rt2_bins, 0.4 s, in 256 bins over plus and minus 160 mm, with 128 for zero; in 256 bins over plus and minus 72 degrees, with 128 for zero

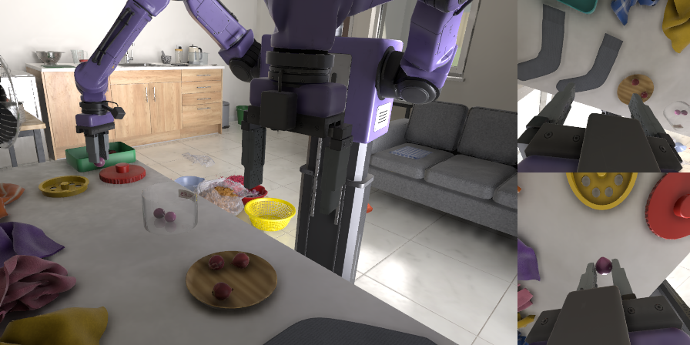R 451 -472 911, 4 3 -100, -94 -35 -4, 28. L 625 240 1074, 0 0 -100, 0 -100 0, 94. Base. Camera 963 430 1234, -77 -54 -35, -58 81 5

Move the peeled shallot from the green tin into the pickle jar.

0 121 217 135 131 132 146 181 128 128 128 128 128 128 0 128 128 128
